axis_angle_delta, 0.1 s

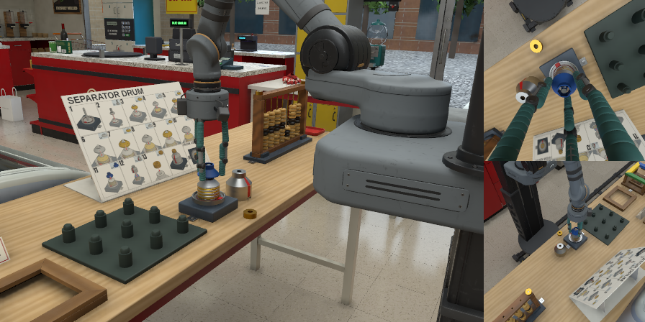R 512 -113 907, -1 0 -100, -14 99 0, 52. Base. Camera -34 749 1263, 44 -84 -31, -88 -47 2

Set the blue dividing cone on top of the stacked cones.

position: -0.1 0.0 -0.5; rotation: -0.37 -0.92 -0.15 0.2; gripper: 4.7
base: 0.0 0.0 0.0
